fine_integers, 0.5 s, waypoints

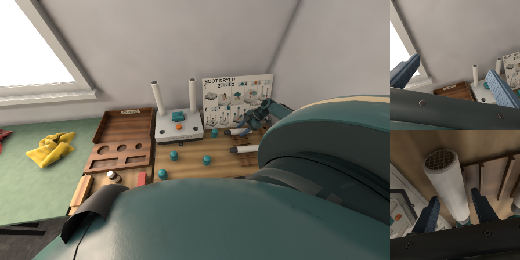R 375 -534 811, 20 42 -89, -90 43 -1, 52. L 424 144 1418, 80 -57 -18, -59 -71 -38, 110. Base. Head -32 50. Camera 95 -40 1418, 54 -33 -77, -52 -85 0
37452,-53394,81129,-14491,22877,3496,5241,42362,14433,141819,20188,-11229,19164,11000,0,0,0,-5521,8797

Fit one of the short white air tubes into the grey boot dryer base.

37460,-53408,81158,-14487,22874,3491,2541,42364,14431,141815,20189,-11229,19162,11000,0,1,1,-5521,8797
